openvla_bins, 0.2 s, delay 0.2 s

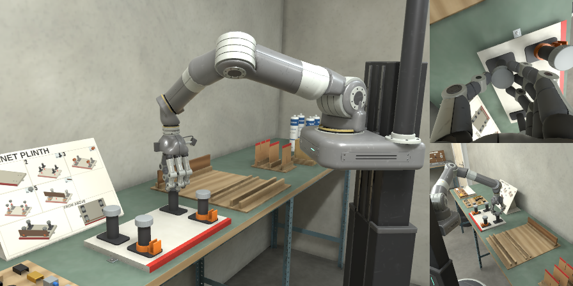R -148 141 1402, 1 98 18, 56 14 -82, 44, tips 0 -32 176, 30 20 176, 0 35 179, -30 22 176. Base. Camera 535, 1 -98 -20

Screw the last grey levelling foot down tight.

128 128 128 129 65 115 89 128 125 128 128 131 128 128 130 128 128 131 129 128 128 128
